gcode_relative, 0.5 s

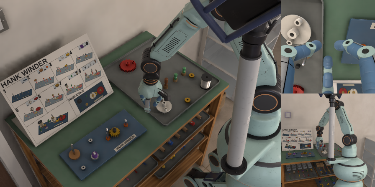R 302 231 93, -1 0 -100, 42 91 0, 27, tips 0 -22 146, 18 11 147, -19 10 147. Base. Camera -310 821 1162, 49 -43 -76, -66 -75 0

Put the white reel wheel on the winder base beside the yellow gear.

G91 G1 X-11.6 Y-66.2 Z-7.5 A0.0 B0.0 C-2.8 S27.2
